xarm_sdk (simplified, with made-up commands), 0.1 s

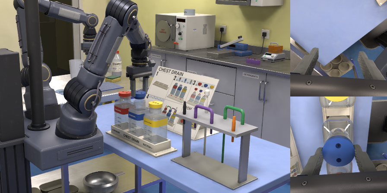R 389 -123 1078, 0 1 -100, -100 -5 0, 56. L 381 255 1142, 0 -1 -100, -72 -69 1, 74. Base. Camera -694 -1498 1534, 61 75 -26, 78 -63 1
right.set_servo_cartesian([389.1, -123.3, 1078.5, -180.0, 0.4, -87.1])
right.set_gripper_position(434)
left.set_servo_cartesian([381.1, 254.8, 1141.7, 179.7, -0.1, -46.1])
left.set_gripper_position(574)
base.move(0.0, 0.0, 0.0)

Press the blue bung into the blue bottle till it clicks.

right.set_servo_cartesian([388.7, -123.9, 1076.5, -180.0, 0.3, -87.0])
right.set_gripper_position(363)
left.set_servo_cartesian([380.7, 254.9, 1141.7, 179.7, -0.1, -46.1])
